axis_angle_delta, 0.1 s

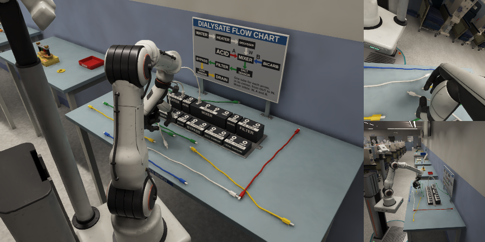R 367 352 90, 28 -11 -95, -88 36 -30, 9, tips 25 45 154, 25 89 157, 9 62 105, -14 57 94, -30 56 84. Base. Camera -116 -552 836, 44 69 -57, 82 -57 -5

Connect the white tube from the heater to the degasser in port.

position: -0.5 0.3 -2.6; rotation: -0.01 0.67 0.74 5.4; gripper: 1.0; thumb: 0.0 0.0 0.0; index: 0.0 0.0 0.0; middle: 0.0 0.0 0.0; ring: 0.0 0.1 -0.1; little: 0.0 0.0 0.0
base: 0.0 0.0 0.0
